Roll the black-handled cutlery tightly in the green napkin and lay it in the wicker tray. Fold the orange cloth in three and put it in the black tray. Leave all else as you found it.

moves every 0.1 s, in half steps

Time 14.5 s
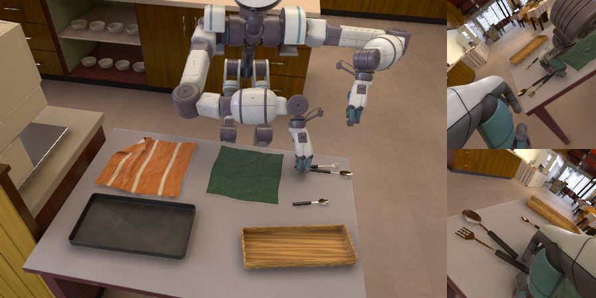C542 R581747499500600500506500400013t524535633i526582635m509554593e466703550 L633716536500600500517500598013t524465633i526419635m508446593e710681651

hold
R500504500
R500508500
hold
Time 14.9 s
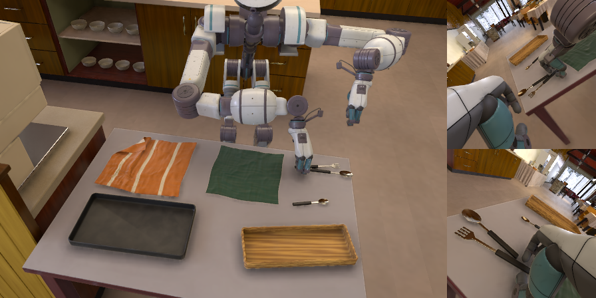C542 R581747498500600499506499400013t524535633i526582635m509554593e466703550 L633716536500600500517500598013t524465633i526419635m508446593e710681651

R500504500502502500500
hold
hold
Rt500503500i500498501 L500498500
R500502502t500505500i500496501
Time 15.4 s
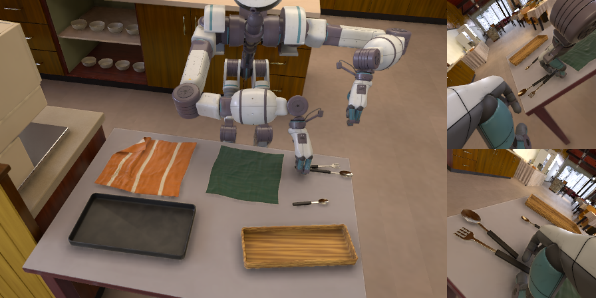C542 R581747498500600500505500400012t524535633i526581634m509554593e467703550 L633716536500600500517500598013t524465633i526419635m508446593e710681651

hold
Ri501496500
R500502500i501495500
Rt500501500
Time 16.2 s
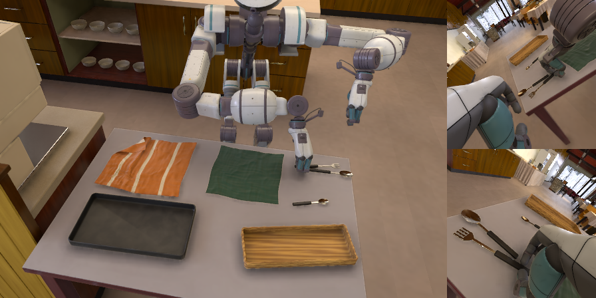C542 R581747498500600500505500400001t524542634i527572636m509554593e467703550 L633715536500600500517500598013t524465633i526419635m508446593e710681651

Rt500503498i500497498m500500499
Rt501507496i502493496m500499496
Rt501511495i502490495
R500500500i502491496m500500496
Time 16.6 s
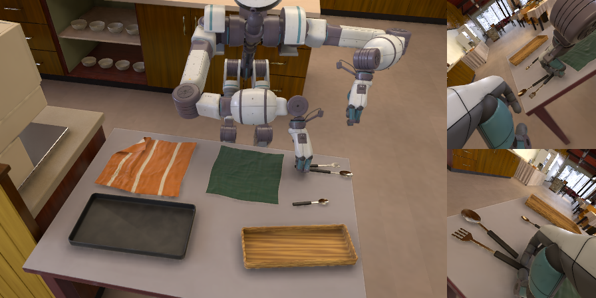C542 R581747498500600500505500400000t524542632i528571635m509553589e467703550 L633715536500600500517500598013t524465633i526419635m508446593e710681651

R500490500i501490496m500500496
R500478500t501510496m500500496
R500462500t502511496i502490495m500500496
R498454500m500500496
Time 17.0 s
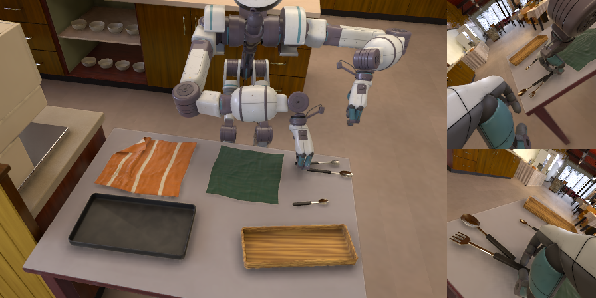C542 R581741499500600500505500400000t524543633i528571636m509554584e467701549 L633715536500600500517500598013t524465633i526419635m508446593e710681651

R500456500
R500470500i501489494m500500496
R500486500
hold
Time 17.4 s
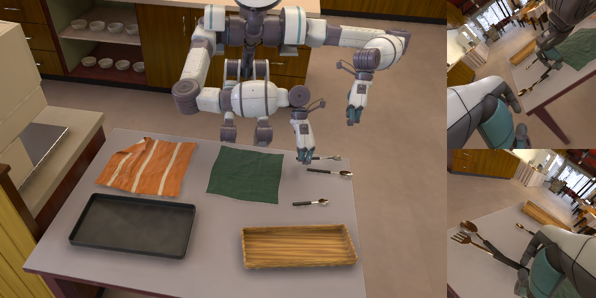C542 R581736499500600500505500400000t524543633i527571636m509554580e467697548 L633715536500600500517500598013t524465633i526419635m508446593e710681651

Rm500502498
hold
R500498500 L499500496
R500492500 L493506481
R498484499 L486514460
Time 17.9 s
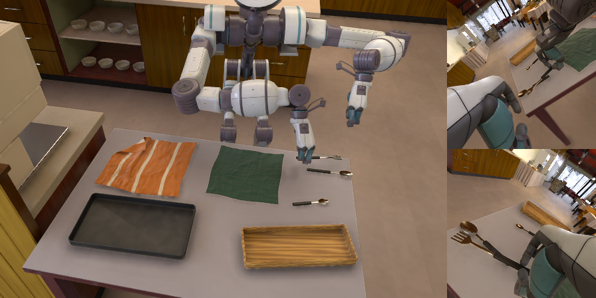C542 R581735499500600500505500400000t524543633i527571636m509556578e467697548 L633716534500600500517500599013t524465633i526419635m508446593e709682649

R491470496e494492499 L473524431
R475460492 L462532402500498500500
R449462484500502500500 L455538385
R422472476500506500500 L452538382e443570378
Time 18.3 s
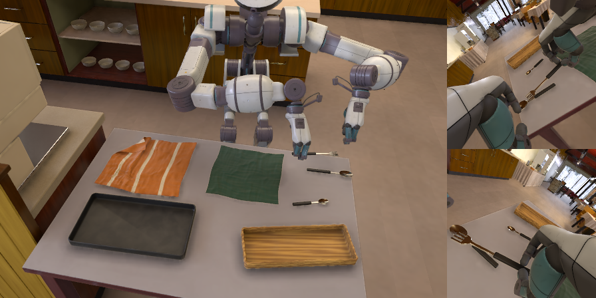C542 R573727496500600500504500400000t524543633i527571636m509556578e462694549 L625723513499600501517499599013t524465633i526419635m508446593e702698626

R399488473500510500500 L453538386498498499500e443556393
R385502469500512500500 L457534393e442546405
R378512466500514500500 L467526417e454532431
R378514466500514500500 L478518446
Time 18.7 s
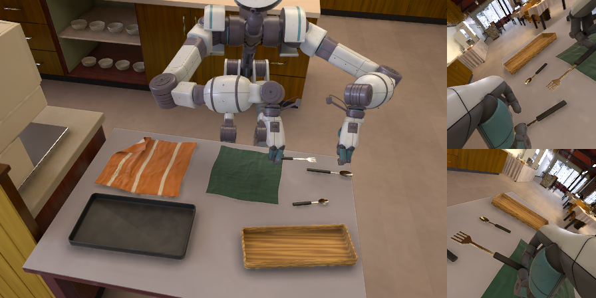C542 R548728489500600500494500400000t524543633i527571636m509556578e445694554 L616730493500600501516499599013t524465633i526419635m508446593e690708606

R379516468500514500500 L491508473
R381514468500514500500
R383514467500514502500
R393512469500514502500
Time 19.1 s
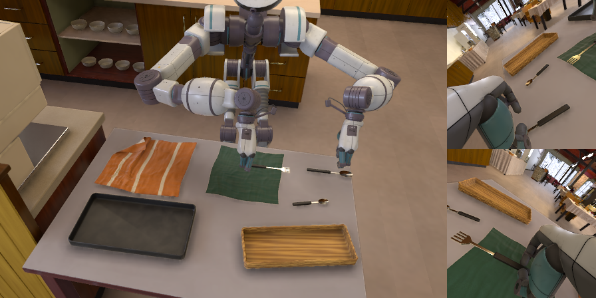C542 R523731483500600500484500401000t524543633i527571636m509556578e427695561 L616731491500600500516500599013t524465633i526419635m508446593e689709604

R420510476500510500500
R447506486500506500500
R476502494
R493500498
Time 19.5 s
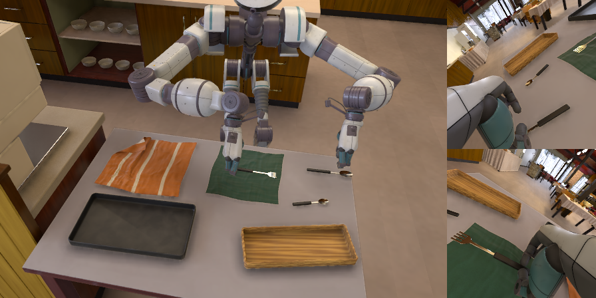C542 R513732480500600500480500402000t524543633i527571636m509556578e420695566 L616731491500600500516500599013t524465633i526419635m508446593e689709604

hold
hold
R492512508 L488512501t500502500i500498500
R484526518 L476524504500498500500t500503500i500497500
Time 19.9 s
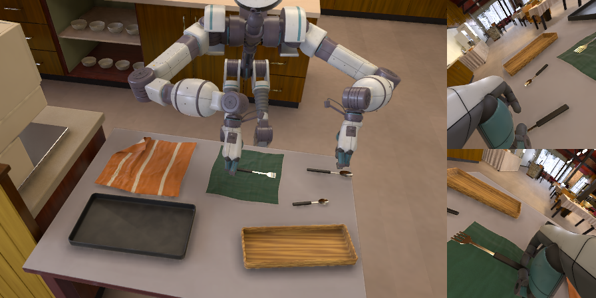C542 R512734481500600500480500402000t524543633i527571636m509556578e420695566 L614733491500600500516500599014t524466633i526418635m508446593e688710603

R476542529500498500500 L462542505
R473550531500496500500 L458552506
R477548524 L466556504
R487538514 L482548502
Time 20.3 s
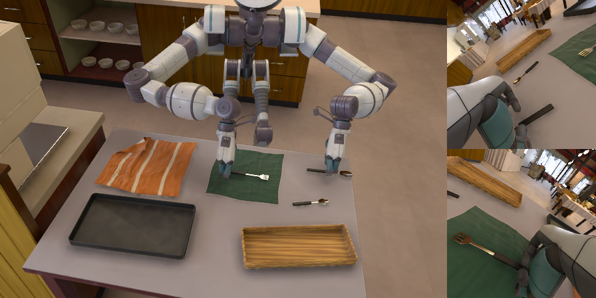C542 R507744487500600500482500402000t524543633i527571636m509556578e413700572 L607743492500600500515500599017t524468633i526416635m508446593e686715602

R497524505 L494538501
R500516502502498500500 L500524500
L500512500
R498502500 L500504500
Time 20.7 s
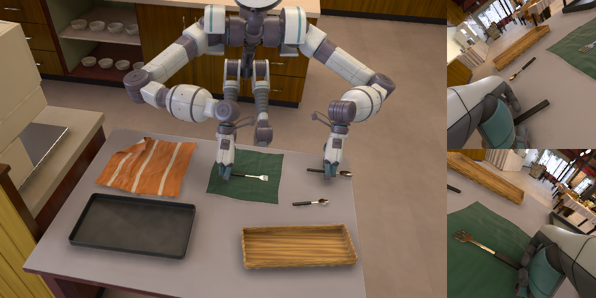C542 R507746487500600501483501401000t524543633i527571636m509556578e412701573 L606747492500600500515500599017t524468633i526416635m508446593e685717603

hold
Li499500501
hold
L500506500
L502510500
hold
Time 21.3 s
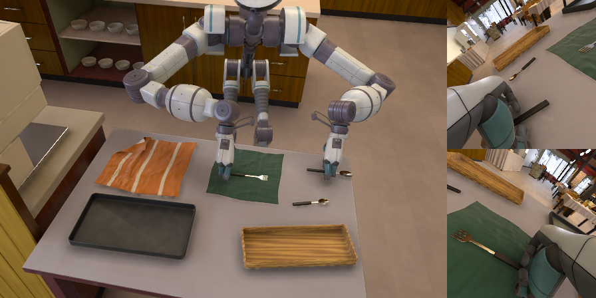C542 R506746487500600501483501401000t524543633i527571636m509556578e412701573 L606748492500600500515501599017t524468633i526416635m508446593e685717603

hold
Rt502508496i502492495 Lt500498500i500501501
R502498500t501503499i501497499 L500506500t500495500i501504501
Rt500499500i500501500
Li501504501
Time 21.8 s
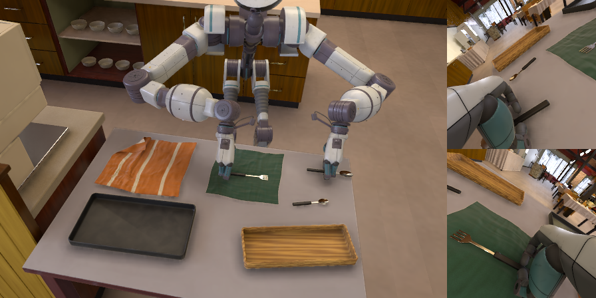C542 R507746487500600501483501401002t524542634i527572636m509556578e412701573 L606748492500600499515501599011t524464633i526419635m508446593e685718603

Rt500499500 Li500504501
Rt500499500i500501500 Lt500499500i500504500
Rt500496500i499503500 Lt500498500i500505500
Rt500493500i499508500m500499504 Li500504500
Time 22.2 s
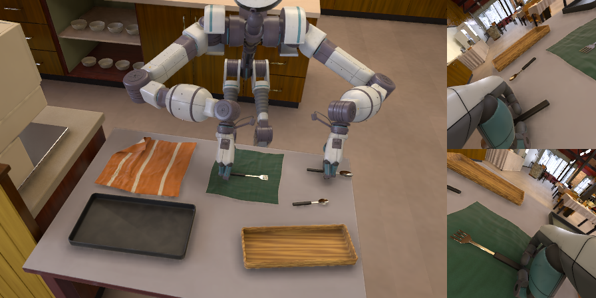C542 R507746487500600501483501401005t524540633i527574636m509556578e412701573 L606748492500600500515500599007t525462633i527424634m508446593e685718603

Rt500493500i499509499m500498508 Lt499497500i500504501
Rt500496500m500498509 Li500504501
R500502498t500499500m500499509 Lt500496500
Rm500501506 Lt500496500i500504501
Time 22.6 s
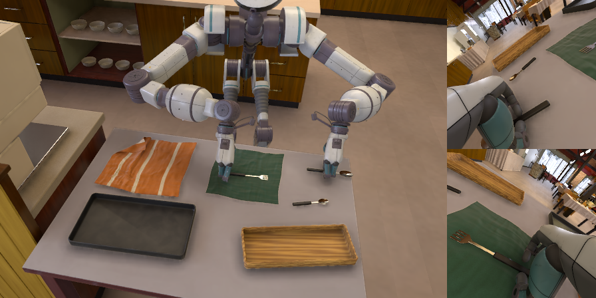C542 R507746487500600501483501402013t524535633i526582635m509553589e412701573 L606748492500600500515500599002t524459633i527427635m508446593e685718603

Rm500501504 Lt500496500i500504501
R500498500m500501502 Lt500499499i500502499
R500492500 L500502502t501495497i501505497m500500497
R500482502m500500501 L500492502t502491495i502508495m500501496
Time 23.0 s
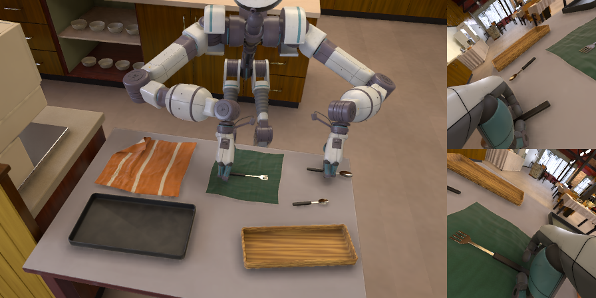C542 R507745487500600501483501401014t524535633i526582635m509555592e412701573 L606748492500600500515500599000t524457633i527428635m508446591e685718603

R498464509 L496472499i502509495e500484490
R493446522 L487454497t502490496i502510496m500500496
R487434547498494500500 L468444494t501490496m501500496
R480430569498486500500 L448442488m501500496
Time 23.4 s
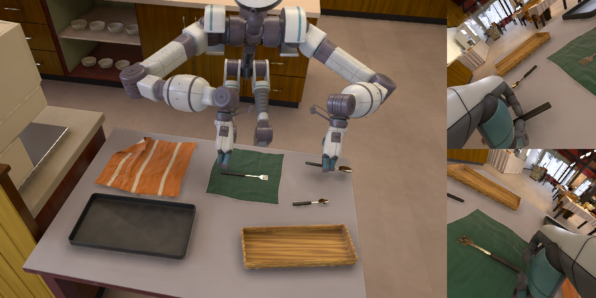C542 R505733494500600499486499401013t524535633i526582635m509554593e409696574 L602738491500600500515500599000t524457633i528429635m509446586e684715599

R473432591500476500500 L421456482i501510495m500500496
R470436604502470500500 L404474478
R469440609502468500500 L389490476m500500496e428506427
R470446604502468500500 L384496473e422504427
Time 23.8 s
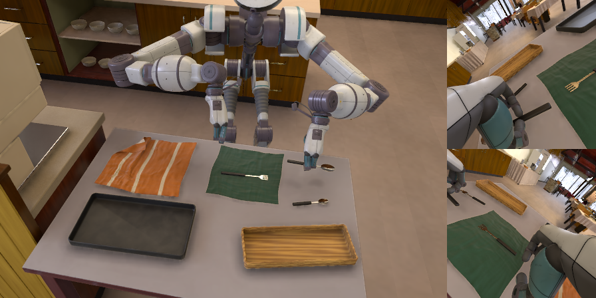C542 R499720516500600499507499400013t524535633i526582635m509554593e395690587 L580733486500600500515500599000t523457633i527429635m509446581e671716584

R478460579502474500500 L382500471500502500500e417506430
R486474553504484499500 L380500472i502510494m500499498e411508433
R494488524504492499500 L382500471e409504438
L384502471e408502442
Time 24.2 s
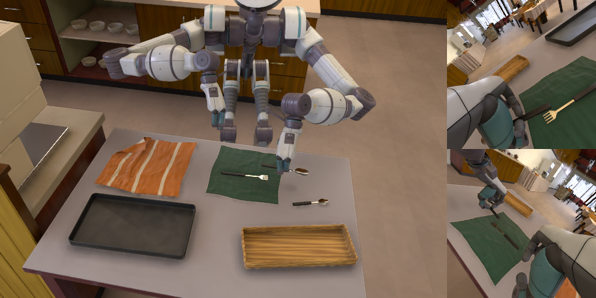C542 R496715526500600500518499402013t524535633i526582635m509554593e388686596 L555733480500600501516499599000t523457633i527429635m509445579e652717570

L389500474t503490495m500499499e411498450
L398500478
L423498482
R500500502 L450500490
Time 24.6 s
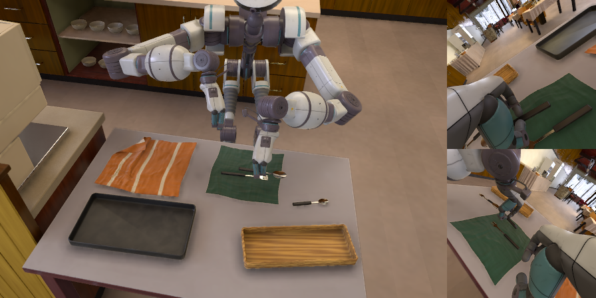C542 R496715526500600500518500402013t524535633i526582635m509554593e388686596 L535733476500600501516499599000t524457633i527429635m509445578e634716560

L478500495
hold
hold
hold
